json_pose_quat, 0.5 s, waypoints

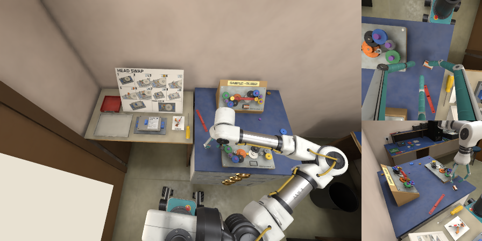R 433 -136 68, -1 -1 -100, 35 94 -1, 43, tips 0 -28 199, 24 14 199, -24 14 200. Base. Camera 109 2 909, 47 7 -88, 13 -99 0
{"arm": {"position": [0.433, -0.136, 0.068], "rotation": [0.002, -0.176, -0.984, 0.007], "gripper": 0.043, "thumb": [0.000, -0.028, 0.199], "index": [0.024, 0.014, 0.199], "middle": [-0.024, 0.014, 0.200]}, "base": [0.000, 0.000, 0.000]}

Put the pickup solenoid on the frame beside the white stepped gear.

{"arm": {"position": [0.436, -0.120, 0.021], "rotation": [0.001, -0.132, -0.991, 0.001], "gripper": 0.044, "middle": [-0.025, 0.014, 0.199]}}
